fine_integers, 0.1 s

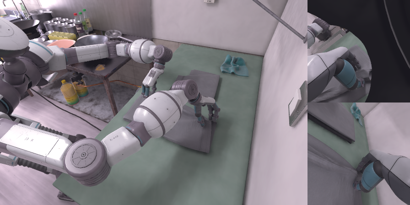R 1006 -19 39, 22 -30 -93, 81 58 0, 42, tips 21 27 153, 30 89 155, 6 90 155. L 710 197 36, 0 0 -100, 53 85 0, 41, tips 22 -28 153, 30 -89 154, 6 -90 154. Base. Camera 785 -590 697, -6 73 -68, 100 3 -5
100564,-1937,3933,12739,24864,-2475,4218,2144,2683,15344,2964,8919,15468,590,8962,15451,70996,19656,3634,-8675,-30168,55,4117,2156,-2772,15273,2990,-8880,15416,591,-8978,15399,0,0,0

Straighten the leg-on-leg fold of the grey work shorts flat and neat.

100569,-1918,3914,12735,24863,-2464,3994,2144,2883,15344,2964,8719,15468,591,8761,15451,70997,19656,3634,-8679,-30172,54,4177,2170,-2712,15282,2988,-8919,15421,588,-8923,15343,-3,6,0
